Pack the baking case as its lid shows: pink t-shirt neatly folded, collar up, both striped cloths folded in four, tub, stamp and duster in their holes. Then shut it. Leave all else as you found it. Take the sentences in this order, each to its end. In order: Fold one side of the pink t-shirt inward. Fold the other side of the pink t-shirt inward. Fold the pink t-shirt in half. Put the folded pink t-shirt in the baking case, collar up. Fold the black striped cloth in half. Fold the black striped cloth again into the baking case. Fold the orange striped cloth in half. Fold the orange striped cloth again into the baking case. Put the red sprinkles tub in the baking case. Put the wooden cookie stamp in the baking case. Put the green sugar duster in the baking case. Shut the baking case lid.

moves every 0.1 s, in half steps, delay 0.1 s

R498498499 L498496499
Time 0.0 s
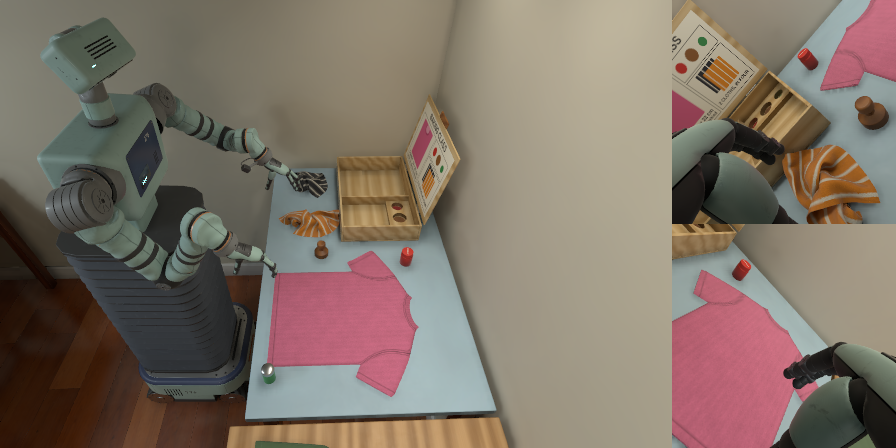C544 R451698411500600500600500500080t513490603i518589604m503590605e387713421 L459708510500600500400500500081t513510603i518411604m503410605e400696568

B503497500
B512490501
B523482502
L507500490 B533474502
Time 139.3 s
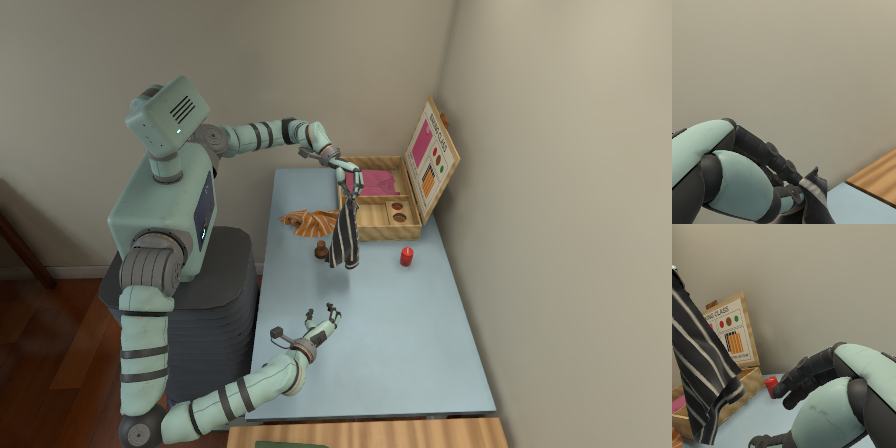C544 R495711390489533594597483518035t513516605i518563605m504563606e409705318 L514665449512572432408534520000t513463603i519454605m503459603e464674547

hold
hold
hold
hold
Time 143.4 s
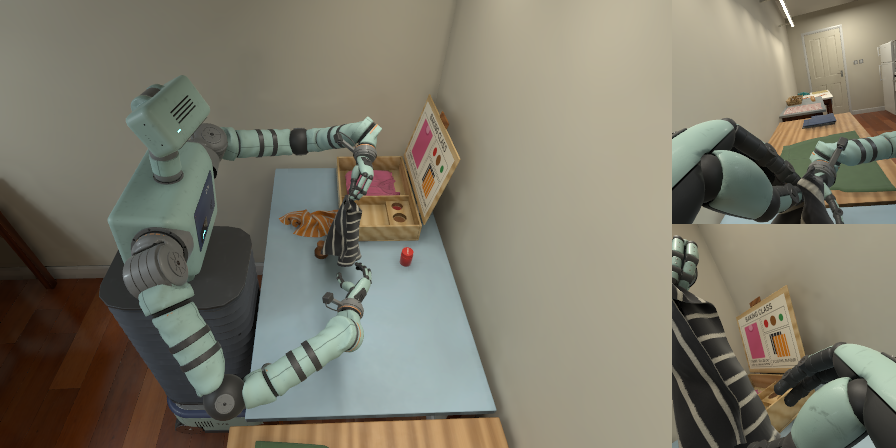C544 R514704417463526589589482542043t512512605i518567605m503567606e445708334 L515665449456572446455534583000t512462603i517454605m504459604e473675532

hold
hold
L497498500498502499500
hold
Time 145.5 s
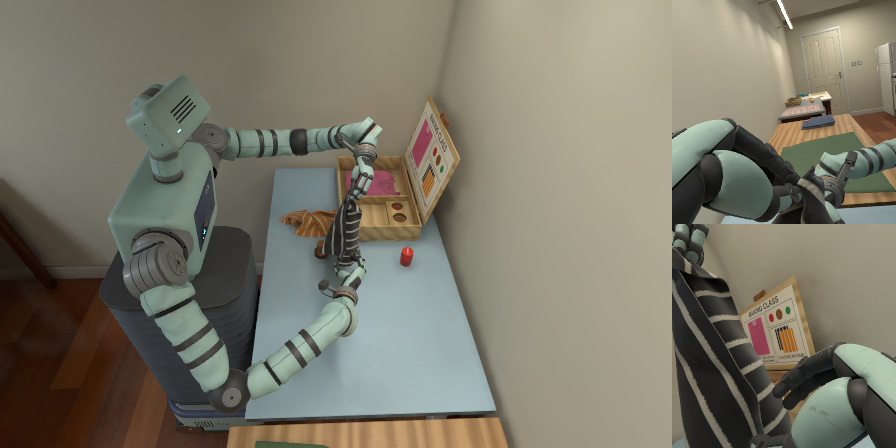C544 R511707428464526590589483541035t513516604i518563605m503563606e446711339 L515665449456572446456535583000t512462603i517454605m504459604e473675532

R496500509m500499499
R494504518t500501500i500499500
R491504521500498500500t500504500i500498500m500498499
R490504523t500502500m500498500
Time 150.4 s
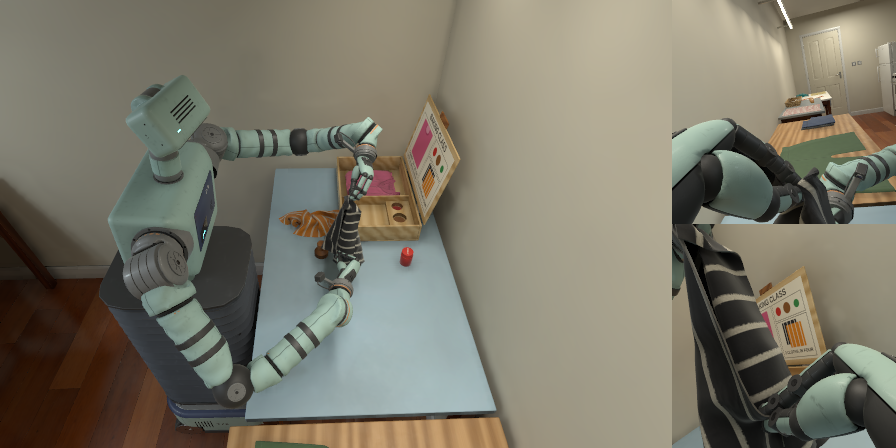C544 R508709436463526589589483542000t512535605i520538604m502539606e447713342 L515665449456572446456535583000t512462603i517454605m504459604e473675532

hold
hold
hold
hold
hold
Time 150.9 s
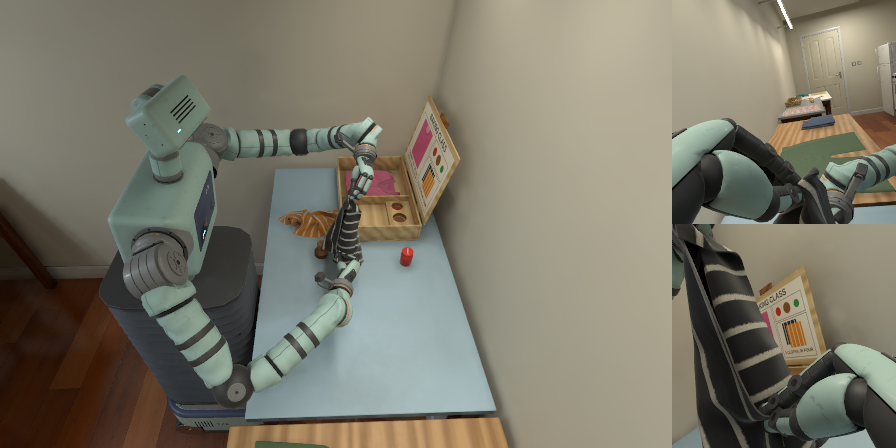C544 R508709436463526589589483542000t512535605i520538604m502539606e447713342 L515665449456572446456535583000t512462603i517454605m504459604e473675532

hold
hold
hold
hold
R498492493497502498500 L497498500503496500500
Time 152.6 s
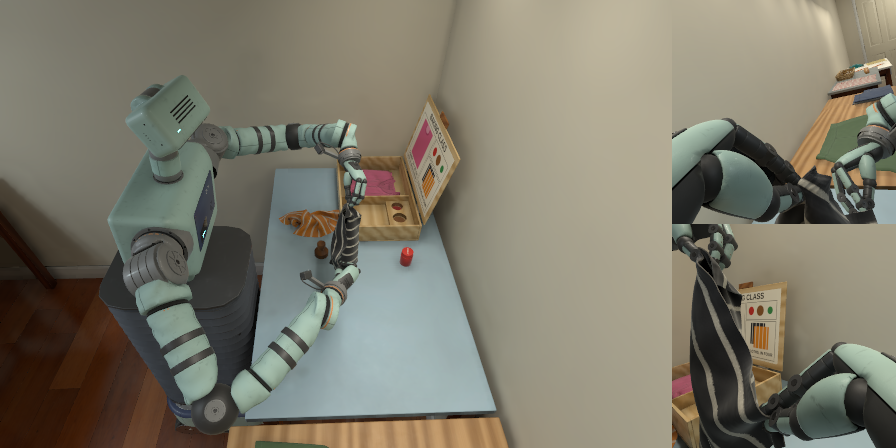C544 R509702418484556581590475535000t511536605i520538604m502539606e444695323 L514669447482581444436534569000t513462603i517453605m504459604e468675541

R500478464481508485500 L492516497506480492500
R500476467481508485500 L492516497506480492500
R498474470480508487500 L492516494506480492500
R498472473480510487500 L494518495506480492500
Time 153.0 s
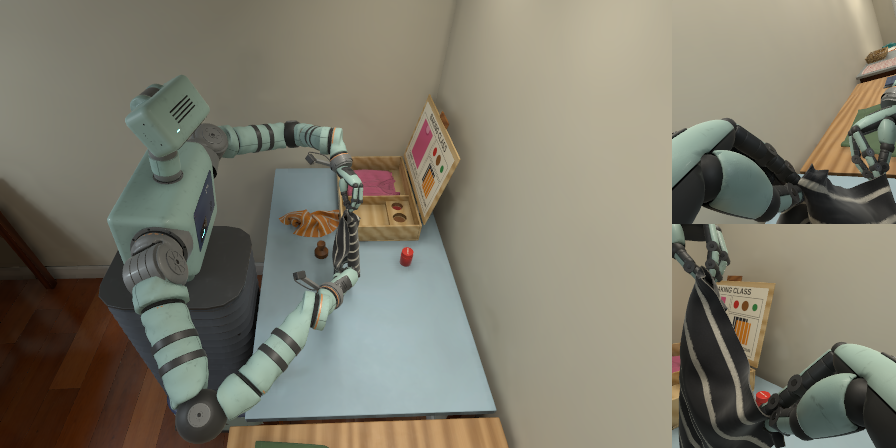C544 R510698410496569572589470533000t511536605i520538604m502539606e441685317 L513674446496584446428535560000t513462603i517453605m504459604e466675543

R501472476481510485500 L492518497506480492500
R501474478483508487500 L492516497505480494500
R500478480483508487500 L494518495505482494500
R499480482484508488500 L494518495506482492500
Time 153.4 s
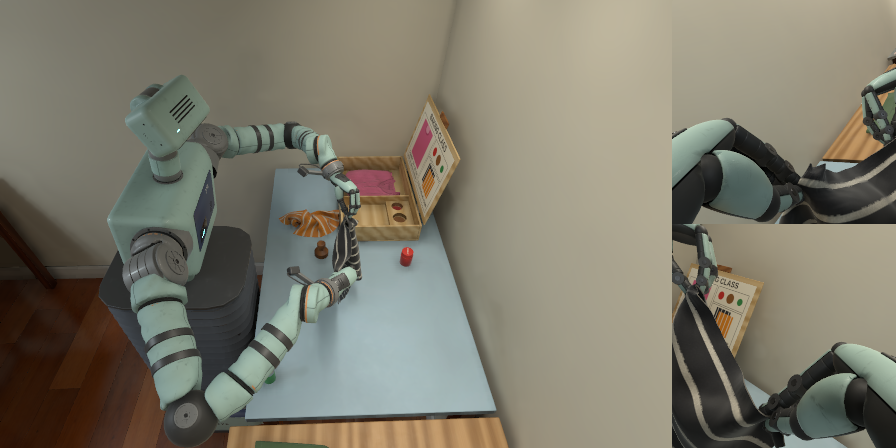C544 R511693404508578562588466532000t511536605i520538604m502539606e439678313 L512678445509586450421537549000t513462603i517453605m504460604e466676543

R499482484483508489500 L494516495506482492500
R500484487483508489500 L494518495506484495500
R499484489486506489500 L495516496504484495500
R497486490487506490500 L494514498505486494500
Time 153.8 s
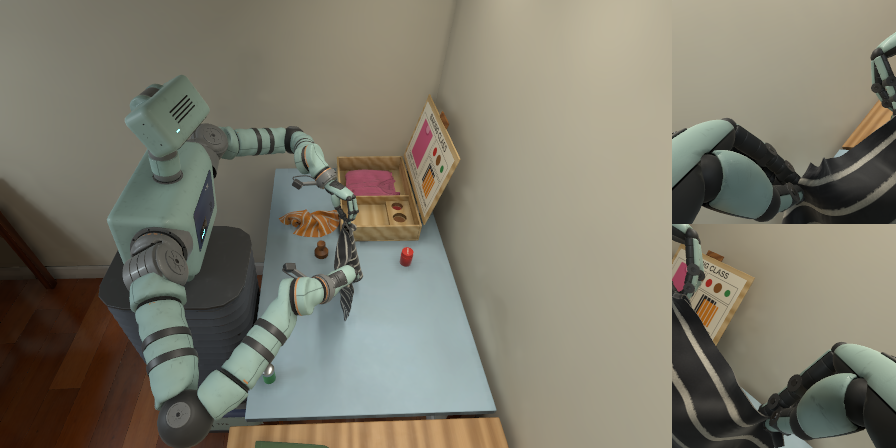C544 R511690399519584550587462531000t511537605i520538604m502539606e438675312 L512683443519588456417539540000t513462603i517453605m504460604e467679540

R499490492487506490500 L494514498505488494500
R498490493489504491500 L494512498504488495500
R496490495490504493500 L497510498502490497500
L498504499501494498500
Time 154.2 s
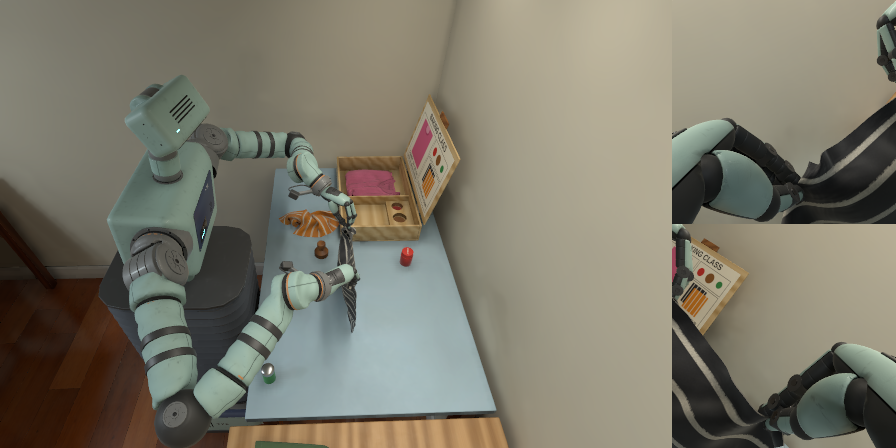C544 R512688397527587542585458531000t511537605i520538604m502539606e438673311 L511686443527588461415541533000t513462603i517453605m504460604e468683537

R500496500 L497498500
hold
hold
hold
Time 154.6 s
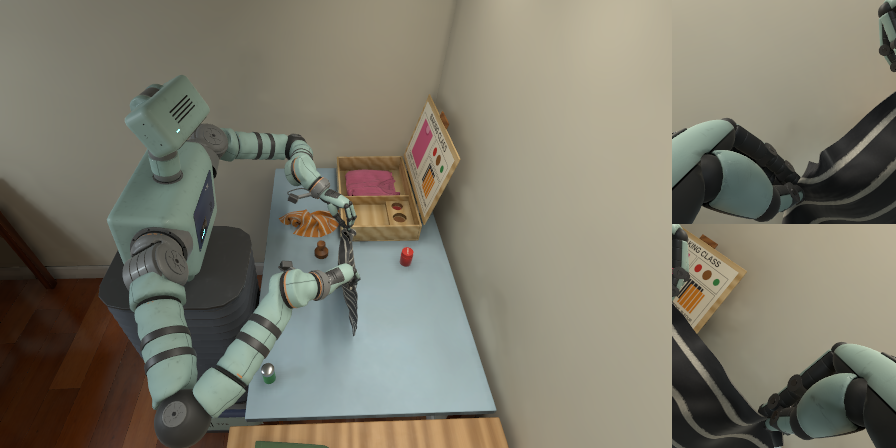C544 R512687396529587539585458531000t511537605i520538604m502539606e438673311 L512687442529588462414541531000t513462603i517453605m504460604e468684536

hold
hold
hold
hold
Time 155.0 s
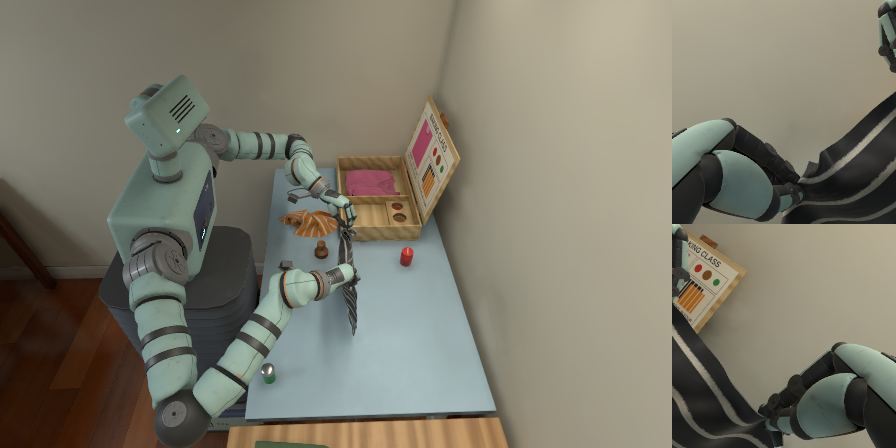C544 R512687396529587539585458531000t511537605i520538604m502539606e438673311 L511687442529588462414541531000t513462603i517453605m504460604e468684536

hold
hold
hold
hold
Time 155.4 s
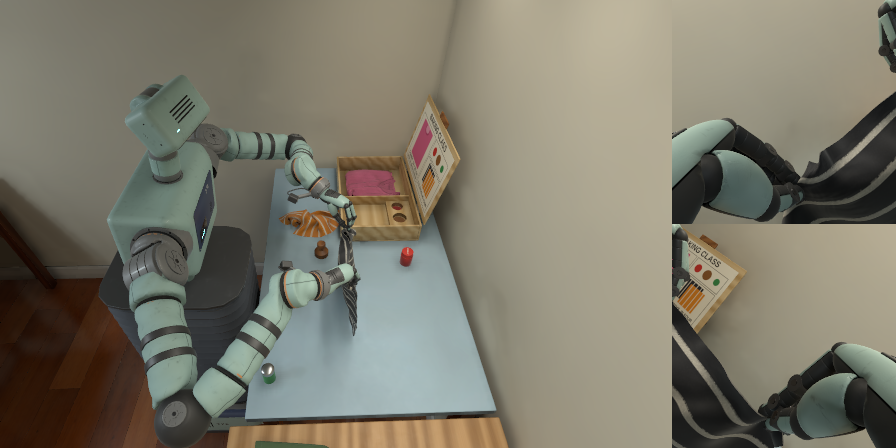C544 R512687396529587539585458531000t511537605i520538604m502539606e438673311 L511687442529588462414541531000t513462603i517453605m504460604e468684536

hold
hold
hold
R487498500 L489502504
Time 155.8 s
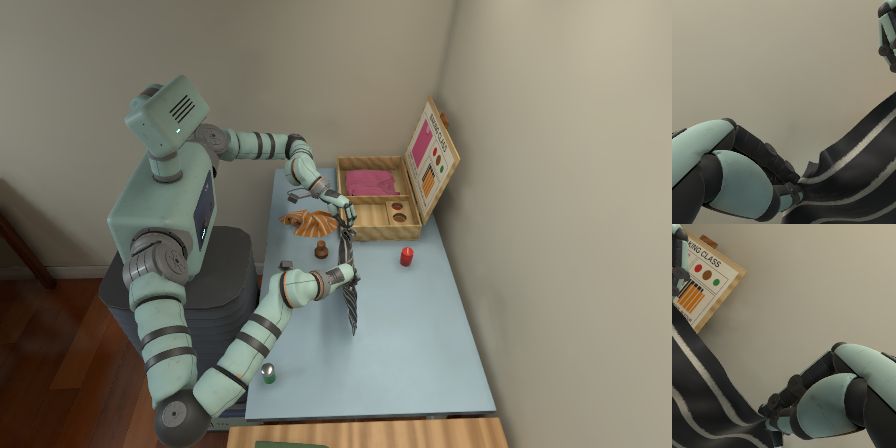C544 R512687396529587539585458531000t511537605i520538604m502539606e438673311 L511687442529588462414541531000t513462603i517453605m504460604e468684536

R478500499 L482506507
R477500497 L480508507
R480502497 L480508507
R482504497 L482510507
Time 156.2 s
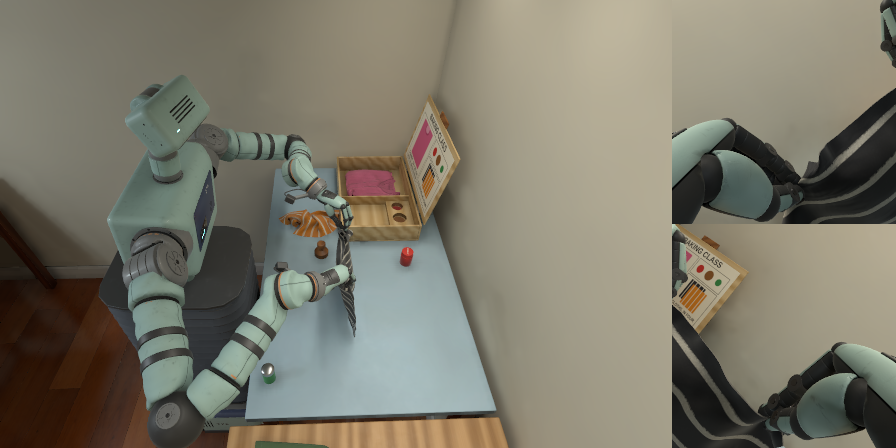C544 R509688396529587539585457531000t511537605i520538604m502539606e435672310 L509689443529588462414541531000t513462603i517453605m504460604e467685537

R485506496 L486512505
R488508499 L489514504
R490508500 L490514503
R493510500 L493514502
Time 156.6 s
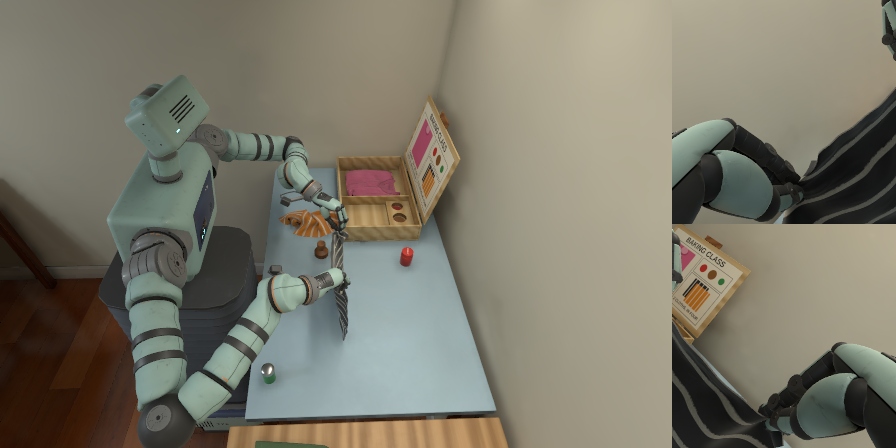C544 R506690395529587539585457531000t511537605i520538604m502539606e432672309 L506692444529588462414541531000t513462603i517453605m504460604e465688538

R497512500 L498516503
R502516501 L503518502
R507518500 L506520502
R509518502 L509518502
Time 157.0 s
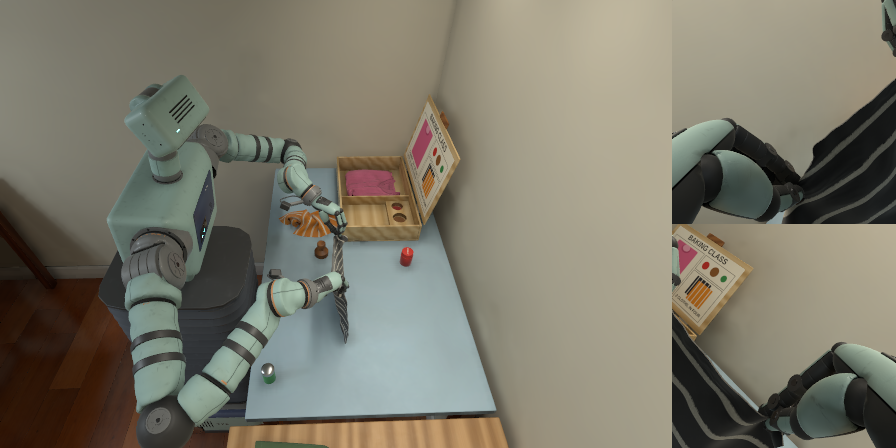C544 R506693394529587539585458531000t511537605i520538604m502539606e431674309 L506696444529588462414541531000t513462603i517453605m504460604e463690539

R512516501 L512516501
R517512501 L514512501
R519510502 L520508500
R524508501 L527506501
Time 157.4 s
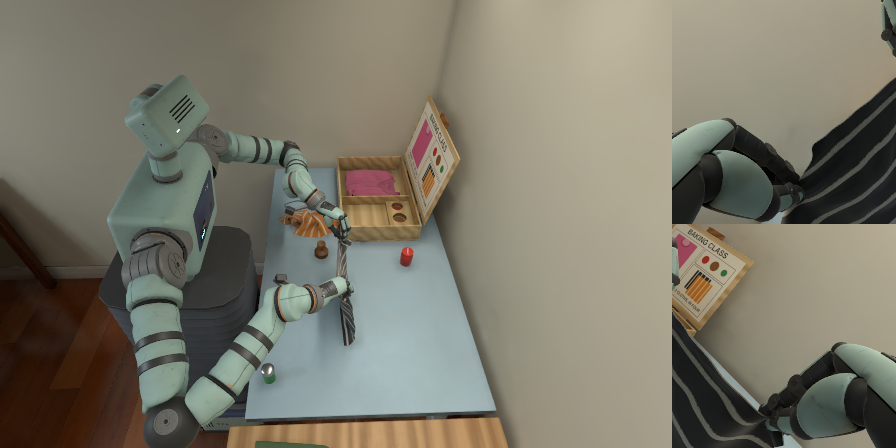C544 R509697394529587539585458531000t511537605i520538604m502539606e433678311 L509701444529588462414541531000t513462603i517453605m504460604e462692539

R530506500 L530506500
R532506502 L532506502
R532506502 L533506503
R530508500 L532508502
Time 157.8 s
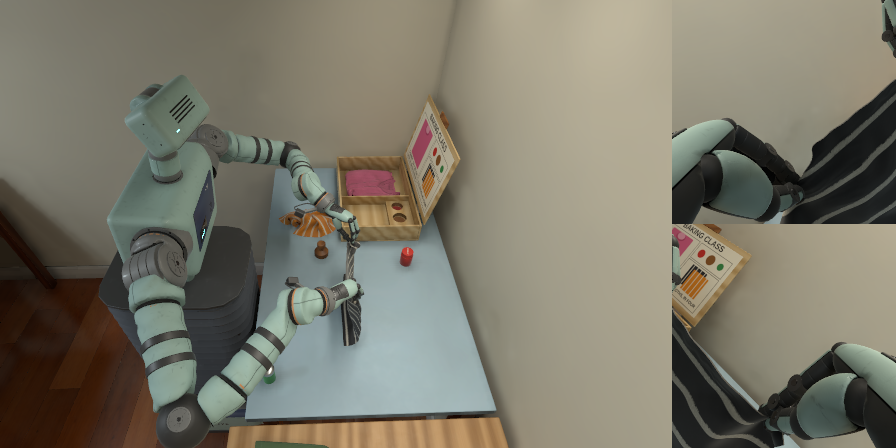C544 R516700394529587539585458531000t511537605i520538604m502539606e437681313 L516703444529588462414541531000t513462603i517453605m504460604e463692538

R528508499 L527510501
R524510501 L524510501
R524512501 L524512501
R524514501 L523514503
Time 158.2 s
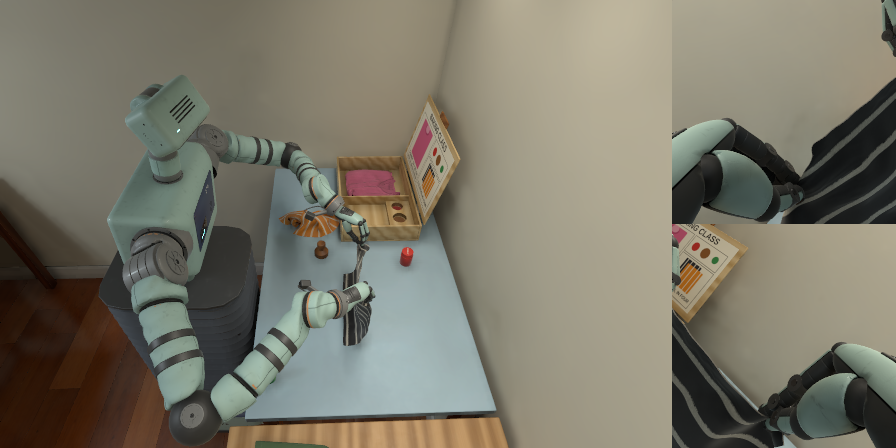C544 R523703394529587539585458531000t511537605i520538604m502539606e441683315 L523706444529588462414541531000t513462603i517453605m504460604e464692536

R522514501 L522516501
R520516500 L520516500e505498494
R520516500 L520516500
R519516502 L519516502
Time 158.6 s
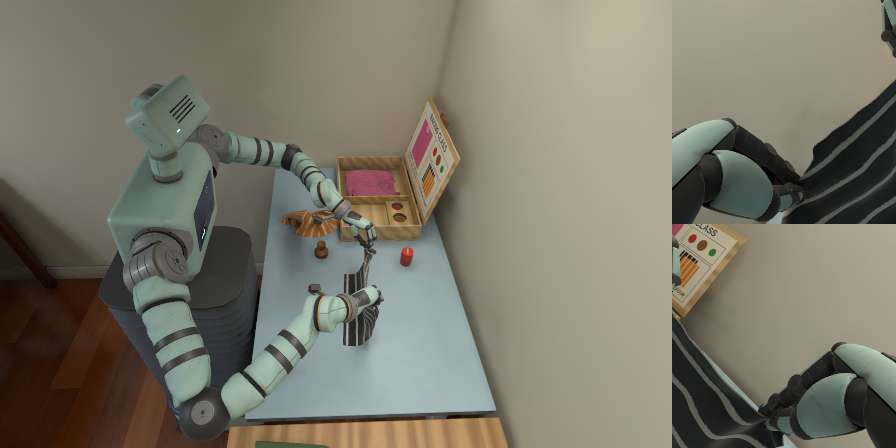C544 R528707394529587539585458531000t511537605i520538604m502539606e443685318 L528710444529588462414541531000t513462603i517453605m504460604e464693535

R516516502 L518516503
R516516499 L516516502
R514514501 L513514500
L507508500
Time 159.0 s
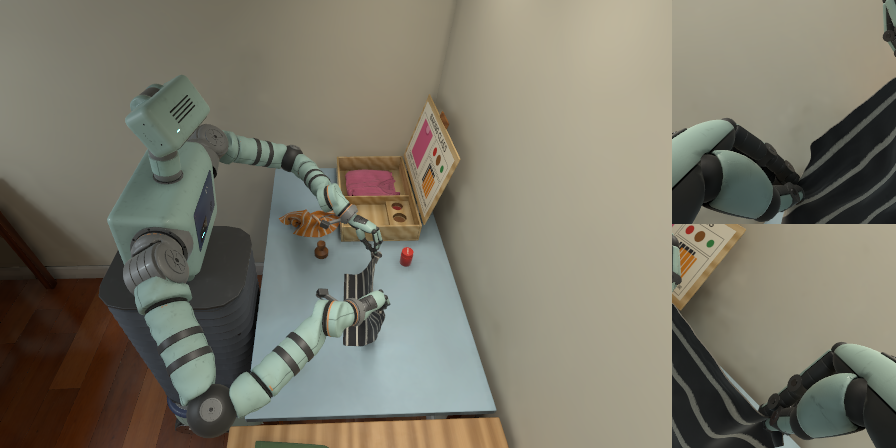C544 R533711394529587539585458531000t511537605i520538604m502539606e446687320 L533714444529588462414541531000t513462603i517453605m504460604e465693533

R500500500
hold
hold
hold
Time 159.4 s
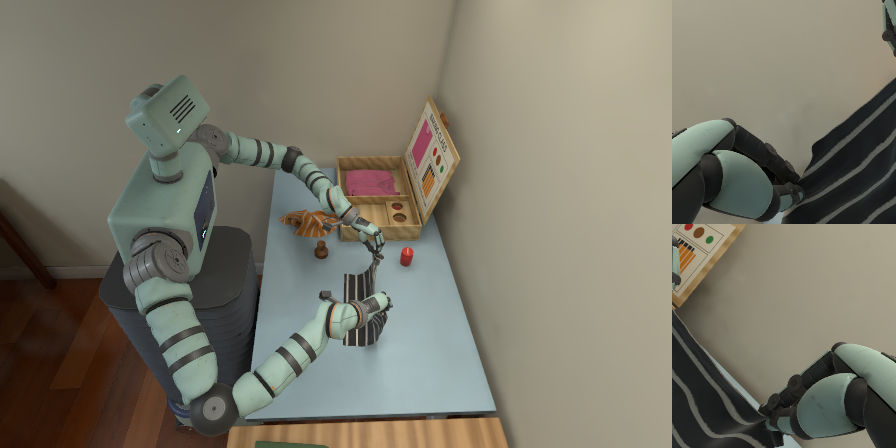C544 R534713394529587539585458531000t511537605i520538604m502539606e446688321 L534715444529588462414541531000t513462603i517453605m504460604e465694533

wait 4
R509504502 L509504502
R520510503 L520512503
R526514502 L526514502
R524514501 L524514501
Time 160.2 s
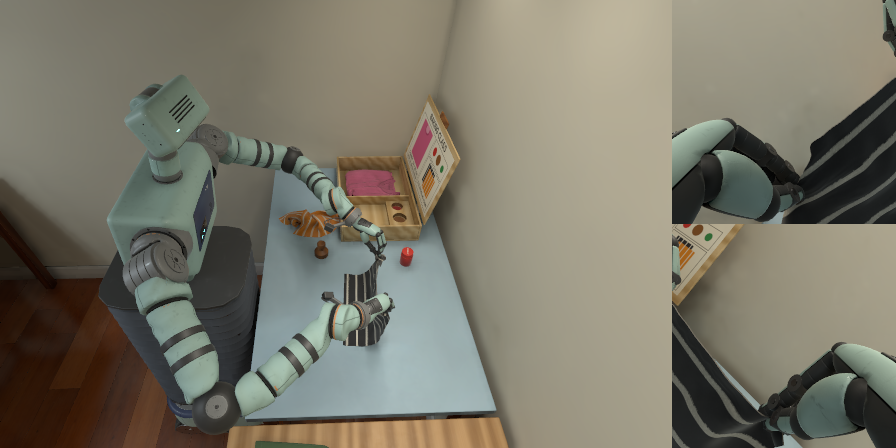C544 R536714394529587539585458531000t511537605i520538604m502539606e448689322 L537717445529588462414541531000t513462603i517453605m504460604e465694532

R522514501 L523516500
R519514502 L522516501
R517516501 L520516503
R517516501 L518516503
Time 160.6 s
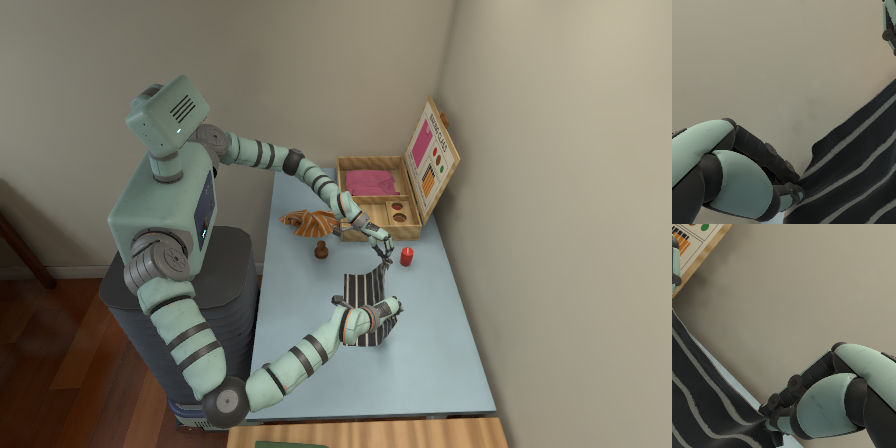C544 R542718394529587539585458531000t511537605i520538604m502539606e451690325 L542721445529588462414541531000t513462603i517453605m504460604e467694529

R516516502 L516516502
R512516501 L512516501
R507516500 L506516502
R502518501 L503518502
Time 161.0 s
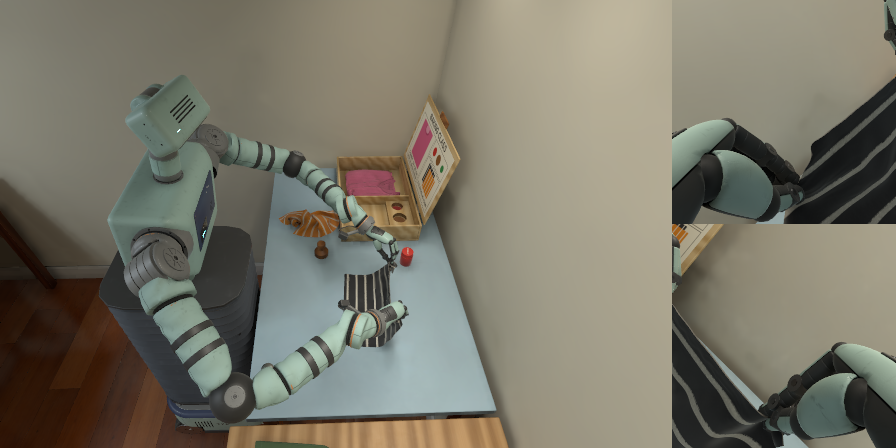C544 R546723394529587539585458531000t511537605i520538604m502539606e453691328 L547726445529588462414541531000t513462603i517453605m504460604e467695527

R499518502 L500518503
R496516502 L498518503
R494516501 L496516502
R492514501 L493516502
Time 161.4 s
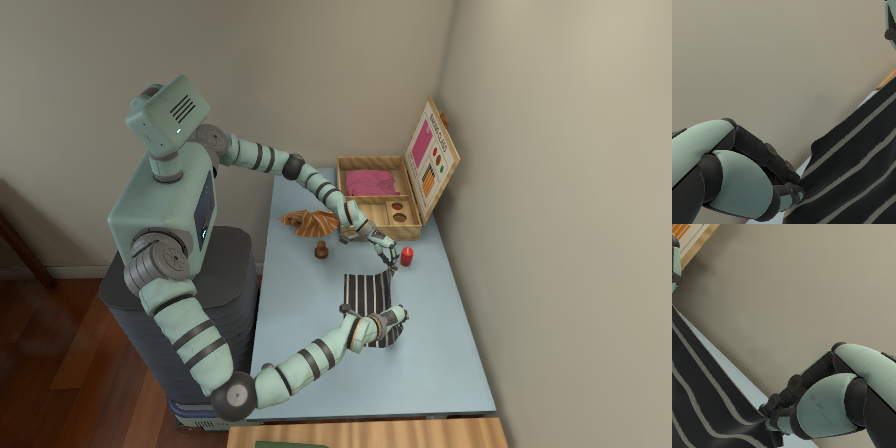C544 R546727394529587539585458531000t511537605i520538604m502539606e453693329 L547730445529588462414541531000t513462603i517453605m504460604e467697526

R487514500 L490514503
R483512502 L487510500
R478512503 L482508501
R472510501 L475510503
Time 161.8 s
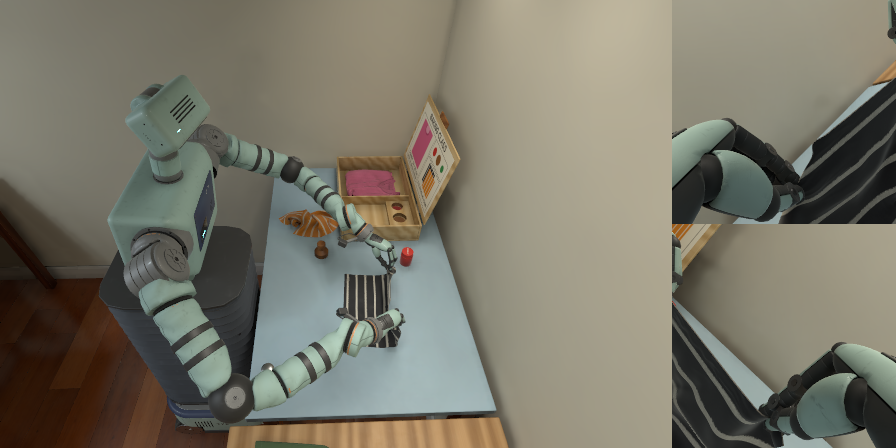C544 R544731394529587539585457531000t511537605i520538604m502539606e451696329 L546734445529588462414541531000t513462603i517453605m504460604e465700525

R466510502 L470508502
R463510502 L469508501
R463510502 L469508501e487512510
R464512500 L469510501
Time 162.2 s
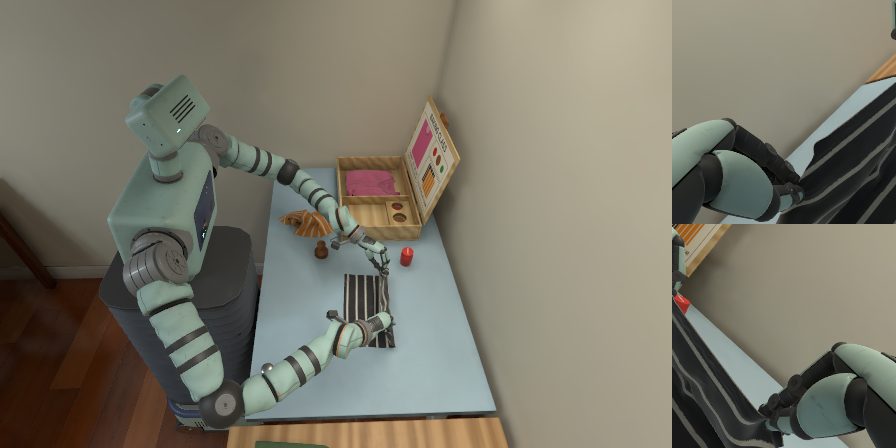C544 R538734395529587539585457531000t511537605i520538604m502539606e446699327 L540737445529588462414541531000t513462603i517453605m504460604e461704527

R467516500 L470512502
R469516501 L472514504
R468518503 L470516502
R468518503 L472516501
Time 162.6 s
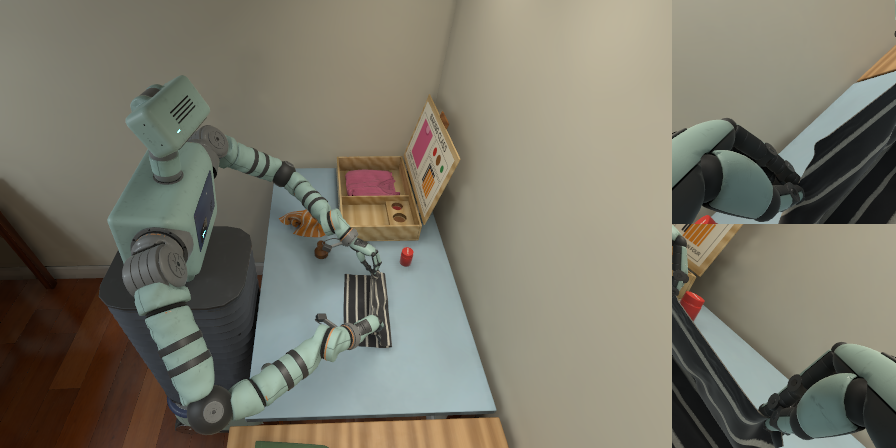C544 R531738394529587539585458531000t511537605i520538604m502539606e439703326 L534740445529588462414541531000t513462603i517453605m504460604e457707529

R469520501 L473518502
R470520500 L473518502
R472520501 L476516502
R476518502 L479516501
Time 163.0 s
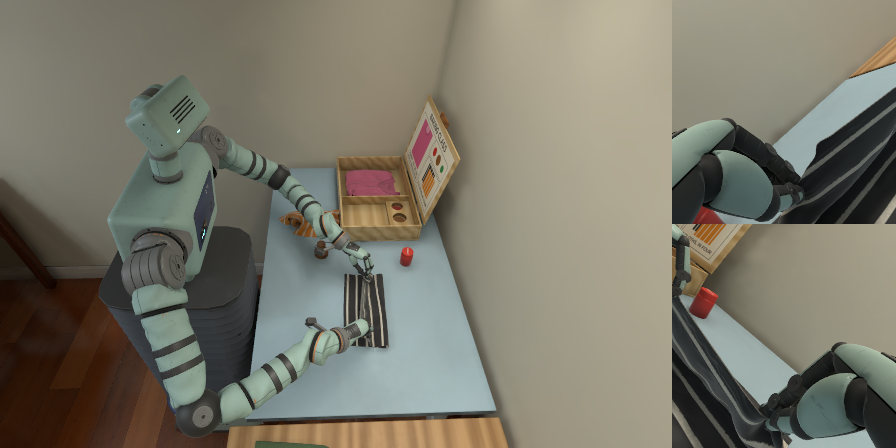C544 R524743394529587539585458531000t511537605i520538604m502539606e433707326 L528745446529588462414541531000t513462603i517453605m504460604e452712530

R479516501 L482516501
R480514500 L484514501
R482514501 L484512501
R483514502 L486510502
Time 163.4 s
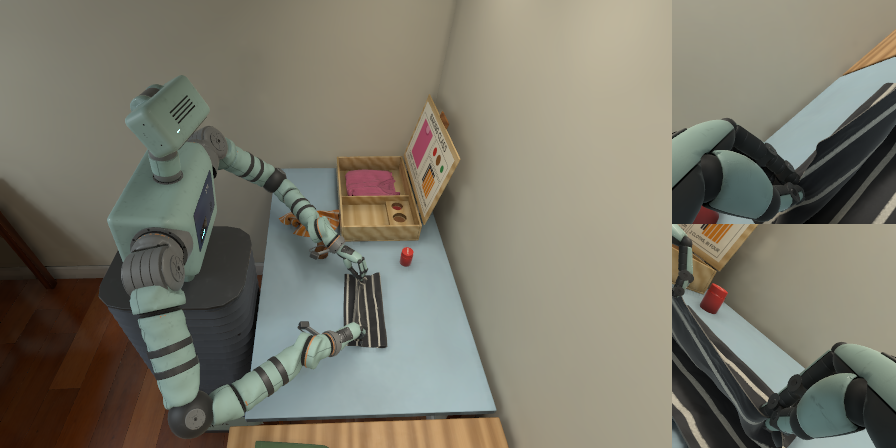C544 R519748394529587539585457531000t511537605i520538604m502539606e428710326 L524749445529588462414541531000t513462603i517453605m504460604e448715530

R486512502 L486510502
R487510500 L488510503
R487510500 L489508501
R490508500 L492506501
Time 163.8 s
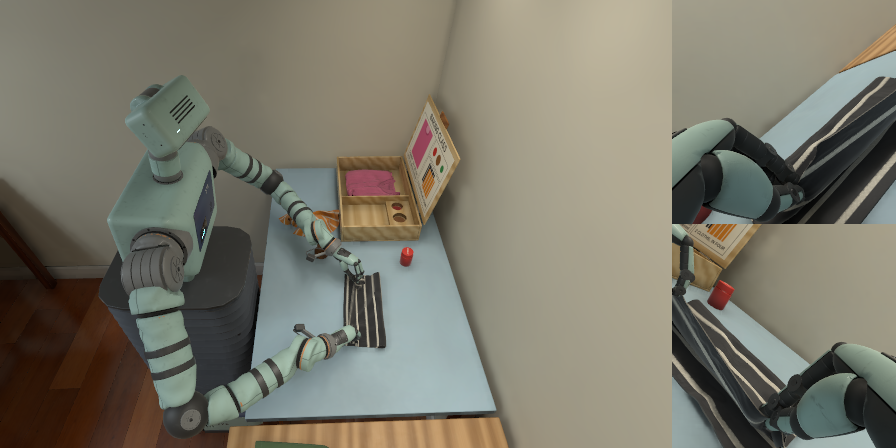C544 R516751394529587539585457531000t511537605i520538604m502539606e426711327 L521752446529588462414541531000t513462603i517453605m504460604e445717530

R494504501 L494502501
hold
hold
hold
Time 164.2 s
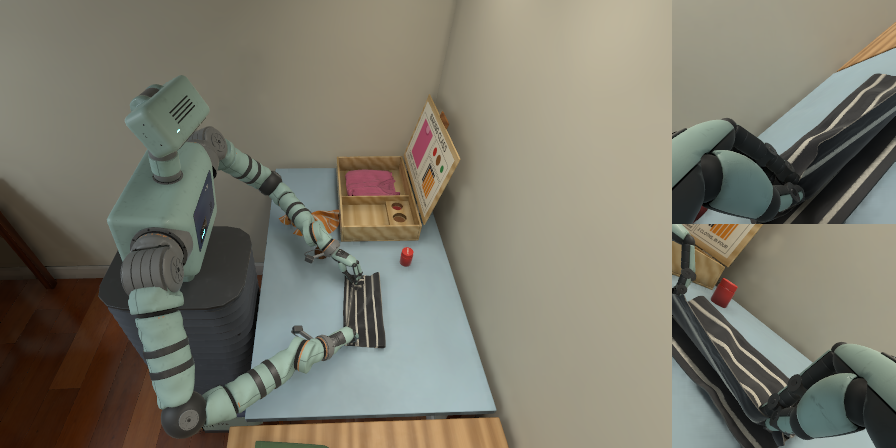C544 R515753394529587539585458531000t511537605i520538604m502539606e424712327 L520753446529588462414541531000t513462603i517453605m504460604e444718529

hold
R497496500493502510500 L500496500507504508500
R499498502487502517500 L500498500513508515500
R502498504483500522500 L503498500517508521500
R502498504479502527500 L503498500522510524500e565438497
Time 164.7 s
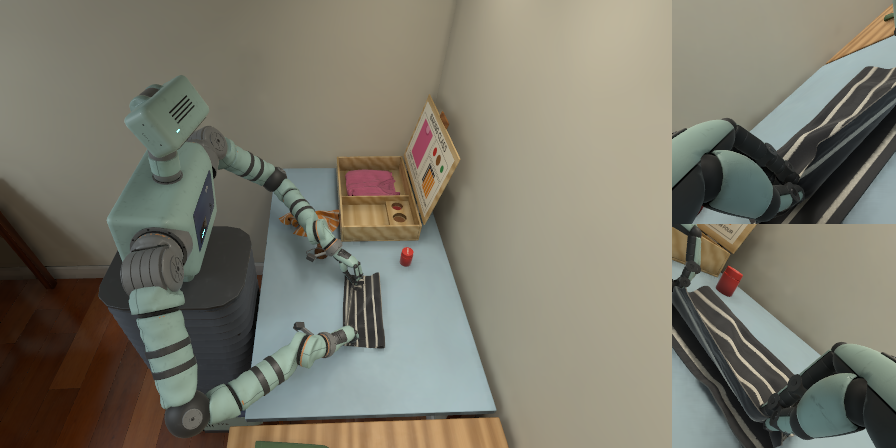C544 R515753394522592533589467533000t511537605i520538604m502539606e427711327 L520753445521592467413533536000t513461603i517453605m504460604e449714530

R502498504478502529500 L501498498523512525500i500513495
R502498504479502527500 L501498498521512526500
R500496503482502524500 L500496500520510523500
R498496503484502521500 L500494500517508518500
